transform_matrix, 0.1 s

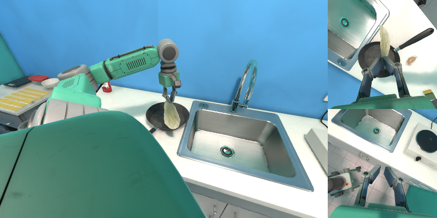R 551 -36 1180, 27 53 -80, 89 -46 0, 12. L 354 585 1129, 8 0 -100, -99 -14 -8, 3. Base. Head 64 35. Camera 81 84 1485, 35 73 -58, 90 -43 0
right matrix: 0.368 0.888 0.275 0.551 0.711 -0.459 0.533 -0.036 0.599 -0.001 -0.801 1.180; gripper: 0.012
left matrix: 0.138 -0.987 0.082 0.354 -0.990 -0.139 -0.001 0.585 0.012 -0.081 -0.997 1.129; gripper: 0.003
base: 0.000 0.000 0.000
head: 1.123 0.617

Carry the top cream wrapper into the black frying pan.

right matrix: 0.368 0.888 0.274 0.552 0.712 -0.459 0.532 -0.035 0.598 -0.001 -0.801 1.179
left matrix: 0.138 -0.986 0.088 0.354 -0.990 -0.138 0.014 0.632 -0.001 -0.089 -0.996 1.119; gripper: 0.000
